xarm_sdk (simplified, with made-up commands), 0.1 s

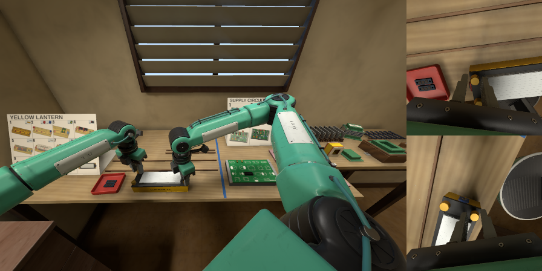R 466 -218 69, 0 0 -100, -100 10 0, 25. L 641 -74 69, 0 0 -100, -81 -58 0, 25. Base. Camera 126 -55 547, 66 -50 -56, -61 -80 0
right.set_servo_cartesian([465.6, -217.5, 68.8, 179.9, -0.2, -95.7])
right.set_gripper_position(189)
left.set_servo_cartesian([641.4, -73.7, 69.0, -179.9, -0.1, -54.2])
left.set_gripper_position(191)
base.move(0.0, 0.0, 0.0)

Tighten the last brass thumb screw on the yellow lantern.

right.set_servo_cartesian([464.9, -217.1, 68.8, 179.8, -0.2, -83.2])
left.set_servo_cartesian([641.0, -74.8, 68.9, -179.9, -0.1, -41.7])
left.set_gripper_position(246)
